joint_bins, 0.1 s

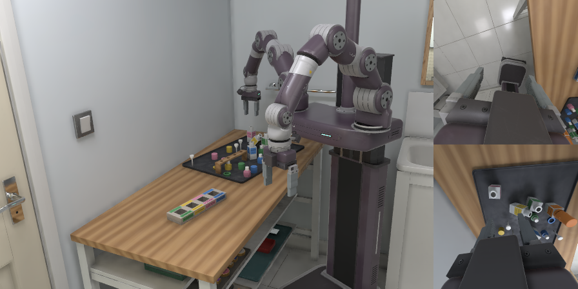R joints 109 48 10 79 0 43 51, -93 -648 186, 0 0 -100, -35 94 0, 52. L joints -2 35 14 94 0 37 2, 482 172 212, 0 0 -100, 0 -100 0, 94. Torso joints 799. Base. Camera 1270 996 742, -53 -78 -32, -81 58 -5

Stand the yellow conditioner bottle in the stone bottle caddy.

127 127 131 132 127 123 160 140 128 128 128 128 128 128 128 255 128 128 128 128
